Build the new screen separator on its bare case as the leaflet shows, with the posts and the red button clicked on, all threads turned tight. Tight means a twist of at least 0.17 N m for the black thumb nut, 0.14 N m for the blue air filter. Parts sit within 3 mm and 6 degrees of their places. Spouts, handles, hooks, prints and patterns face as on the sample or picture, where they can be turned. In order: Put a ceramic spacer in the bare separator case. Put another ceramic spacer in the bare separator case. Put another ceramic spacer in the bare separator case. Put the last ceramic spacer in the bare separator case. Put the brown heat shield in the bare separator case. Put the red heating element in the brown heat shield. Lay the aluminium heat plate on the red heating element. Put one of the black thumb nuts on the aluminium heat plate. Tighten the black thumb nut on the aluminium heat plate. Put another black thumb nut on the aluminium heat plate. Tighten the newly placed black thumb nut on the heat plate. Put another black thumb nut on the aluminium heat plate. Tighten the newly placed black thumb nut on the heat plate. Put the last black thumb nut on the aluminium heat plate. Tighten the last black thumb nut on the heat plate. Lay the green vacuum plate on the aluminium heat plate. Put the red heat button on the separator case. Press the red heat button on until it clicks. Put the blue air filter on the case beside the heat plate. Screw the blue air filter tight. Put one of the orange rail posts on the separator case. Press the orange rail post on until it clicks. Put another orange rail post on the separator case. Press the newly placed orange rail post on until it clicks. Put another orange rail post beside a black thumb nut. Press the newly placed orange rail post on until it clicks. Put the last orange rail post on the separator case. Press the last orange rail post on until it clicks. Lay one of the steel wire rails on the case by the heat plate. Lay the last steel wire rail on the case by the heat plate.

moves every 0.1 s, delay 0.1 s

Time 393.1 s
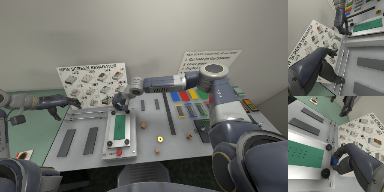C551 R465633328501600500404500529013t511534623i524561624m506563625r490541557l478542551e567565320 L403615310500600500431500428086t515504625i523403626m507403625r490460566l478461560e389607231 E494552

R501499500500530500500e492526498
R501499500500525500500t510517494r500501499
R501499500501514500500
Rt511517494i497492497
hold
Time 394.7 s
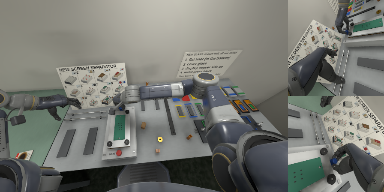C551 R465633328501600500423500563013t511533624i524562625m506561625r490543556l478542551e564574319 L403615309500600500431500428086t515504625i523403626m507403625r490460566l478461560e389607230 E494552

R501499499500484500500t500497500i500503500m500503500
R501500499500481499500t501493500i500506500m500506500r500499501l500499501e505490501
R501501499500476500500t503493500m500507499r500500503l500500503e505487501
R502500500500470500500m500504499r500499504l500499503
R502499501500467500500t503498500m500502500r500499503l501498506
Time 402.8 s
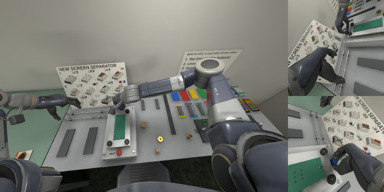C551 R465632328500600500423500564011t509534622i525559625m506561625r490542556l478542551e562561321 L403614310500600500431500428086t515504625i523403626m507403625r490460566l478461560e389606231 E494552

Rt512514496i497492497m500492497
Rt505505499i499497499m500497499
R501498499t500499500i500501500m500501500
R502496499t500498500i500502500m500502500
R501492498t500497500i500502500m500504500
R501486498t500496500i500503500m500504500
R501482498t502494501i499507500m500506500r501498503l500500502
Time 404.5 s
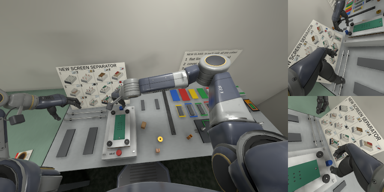C551 R465624329499600500424499565038t515521624i524573625m506574625r490540564l479539559e563557321 L403614309500600500431500428086t515504625i523403626m507403625r490460566l478461560e389606231 E494552

R515502520503510505500i500501500e516507498 Le501497500
R519504525504512507500e521512497
R523506529504513507500e523516494
R524505532505515507500e521515494
R524507532506516507500
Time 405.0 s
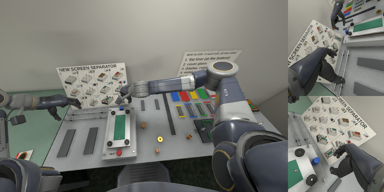C551 R474627343490599508440488579040t515520624i524574625m506574625r490540566l479539560e572561319 L403615309500600500431500428086t515504625i523403626m507403625r490460566l478461560e389606231 E494552

R523507532507515507500
R524507532507515507500
R524507532507515506500e512521492
R523507532508515505500e507520493
R523507532508516505500e505521493
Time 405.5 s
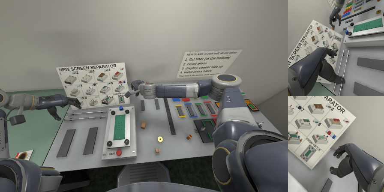C551 R485630360482596522465473590040t515520624i524574625m506574625r490540566l479539560e581573315 L403614309500600500431500428086t515504625i523403626m507403625r490460566l478461560e388606231 E494552

R523508532508516505500e501522494
R523507532509515504500e500521494
R523508532509515504500e496520495
R523508532509515503500e492518497
R522509532509515502500e489518498
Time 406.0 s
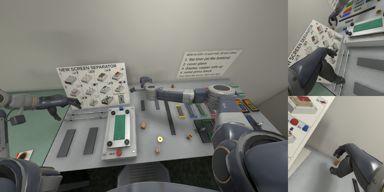C551 R499635380484589544497456590040t515520624i524574625m506574625r490540566l479539560e582584311 L403615309500600500431500428086t515504625i523403626m507403625r490460566l478461560e389606231 E494552

R520511529508514502500e486517499
R517513524507512502500e485514500
R513512518506509501500
R509511512504506500500
R505509506502504500500
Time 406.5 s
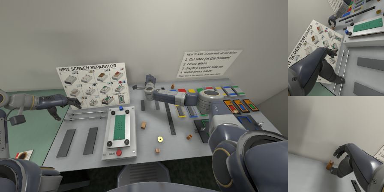C551 R508641395493582557518445581040t515520624i524574625m506574625r490540566l479539560e576592310 L403614309500600500431500428086t515504625i523403626m507403625r490460566l478461560e389606231 E494552

R502505501
R501502499501500500500
hold
hold
hold
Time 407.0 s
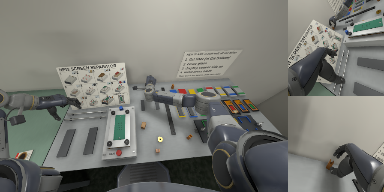C551 R509644396494581559519443580040t515520624i524574625m506574625r490540566l479539560e574594310 L403614309500600500431500428086t515504625i523403626m507403625r490460566l478461560e389606231 E494552

R500502503500501501500t500504500i500495500m500496500
R499506507
R499510507500501500500m500496500
R500511506t500503500i500498500m500497500
R500510504t500510498i499495499m500496499r500500499l500500499
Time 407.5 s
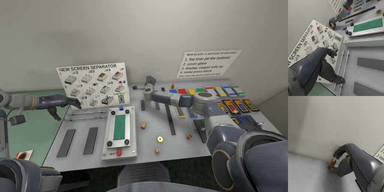C551 R508647399495581558521444580031t515523624i524570625m506570625r490540566l479539560e571595310 L403614309500600500431500428086t515504625i523403626m507403625r490460566l478461560e389606231 E494552

R501508503t502525493i498487497m500490497r500500497l500500497
Rt504535486i498481494m500485494l501500497
Rt499491503i501504501m500505502r500500501l500500501
Rt498485504i501507502m500507503l500500502
R501500499t498483504i501508502m500509503
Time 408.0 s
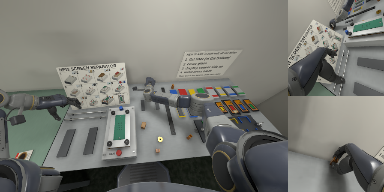C551 R508650400495581559521443580015t516534623i523564624m506563623r490540564l479539558e569597310 L403614309500600500431500428086t515504625i523403626m507403625r490460566l478461560e389606231 E494552

Rt499492501i500503501
Rt500508500i500495500m500498501
hold
Ri500494499m500496500
Rt500507499i500494500m500495500
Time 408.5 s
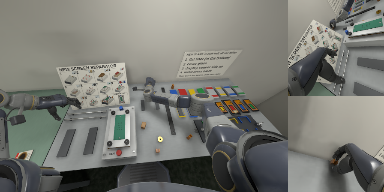C551 R508650400495581559521443580020t515529625i524564626m506564625r490540565l478539559e569597310 L403614310500600500431500428086t515504625i523403626m507403625r490460566l478461560e389606231 E494552

Rt500506499m500495500
Rt500503500i500496500m500495500
Rt501505499i500498499m500498499
Rt502512496i499496498m500496497r500500498l501500498
Rt502519493i498494497m500494496r500500497
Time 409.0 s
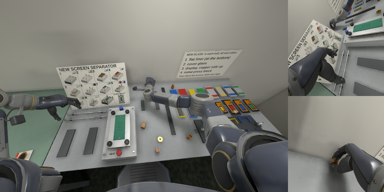C551 R508650400495581559521443580012t515533625i524559625m506560626r490540565l478539559e569597310 L403614309500600500431500428086t515504625i523403626m507403625r490460566l478461560e389606231 E494552

Ri498493497m499493496l501500497
Ri499491497m499491496r500500497
Ri499490497r500500497l500500498
Rm500491497l500500498
Rr500500497l500501498
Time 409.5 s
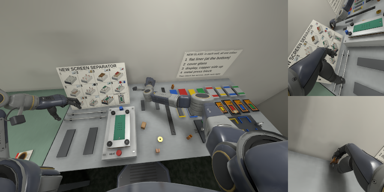C551 R508650400495581559521443580010t515535624i524560625m506560625r491540561l479539555e569597310 L403614309500600500431500428086t515504625i523403626m507403625r490460566l478461560e389606231 E494552

hold
R501498499r500501497l500501498
R501495499e500495503
R500489497499500500500
R498481491498499501500r499501499l500501498
